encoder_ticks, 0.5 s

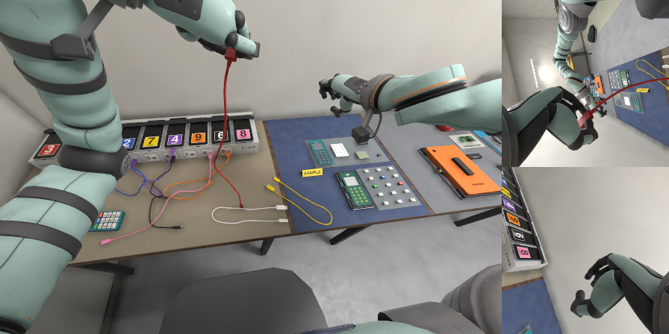R joints 83 100 -69 137 56 -53 72, 500 -261 1064, 48 -8 -88, 82 41 41, 13, tips 14 21 91, 15 58 91, 5 36 62. L joints 83 13 -5 113 120 -131 -1, 422 -33 1219, 64 -38 -67, 52 86 0, 5, tips 15 -27 90, 15 -52 91, 6 -38 53. Torso joints 217. Base. Head -9 46. Camera 153 -14 1329, 57 -10 -82, -15 -99 2
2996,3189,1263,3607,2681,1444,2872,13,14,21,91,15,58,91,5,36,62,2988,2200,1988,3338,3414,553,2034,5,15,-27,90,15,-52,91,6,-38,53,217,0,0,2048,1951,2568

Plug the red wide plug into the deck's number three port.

2996,3189,1263,3607,2682,1444,2872,14,14,21,91,15,58,91,5,36,62,2988,2200,1988,3338,3414,553,2035,0,15,-34,87,16,-45,88,6,-38,53,217,0,0,2048,1951,2568
